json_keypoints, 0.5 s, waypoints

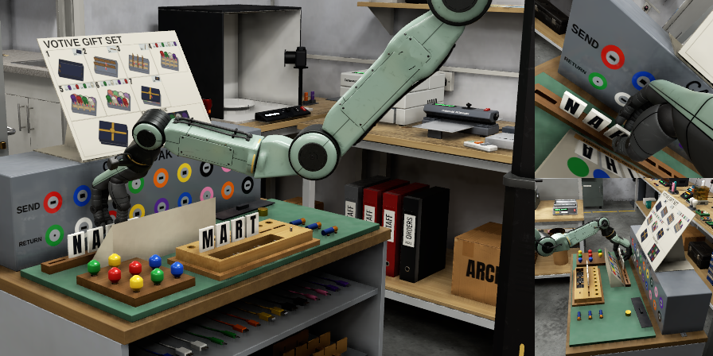R 767 204 77, -1 0 -100, 98 -20 -1, 20, tips 20 37 149, 31 76 150, 8 75 150, -13 48 79. Base. Camera -462 1568 627, 51 -83 -24, -85 -52 1
{"arm": {"points": [767.4, 204.3, 197.2, 747.1, 208.1, 77.3, 786.0, 200.4, 77.1], "thumb": [19.6, 36.7, 148.5], "index": [30.8, 75.6, 150.3], "middle": [8.3, 75.5, 149.7], "ring": [-13.4, 48.4, 79.3]}, "base": [0.0, 0.0, 0.000]}

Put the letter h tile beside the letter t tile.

{"arm": {"points": [767.3, 204.0, 197.1, 754.6, 206.4, 77.2, 778.4, 201.7, 77.0], "thumb": [19.8, 44.0, 148.6], "index": [30.8, 65.3, 149.4], "middle": [8.3, 67.0, 149.7], "ring": [-13.7, 48.7, 78.9]}, "base": [-0.1, 0.0, 0.000]}
